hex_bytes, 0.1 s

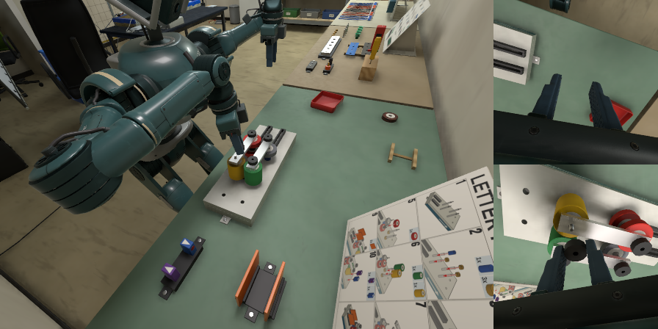R -38 383 463, 20 98 2, -7 -1 100, 27. L 76 299 838, 1 100 0, 36 0 93, 37. Base. Camera 542, -3 70 71, 100 5 0

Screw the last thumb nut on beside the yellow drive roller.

8547FD8147F87E47FFFFA800800800800800800A9A800800800
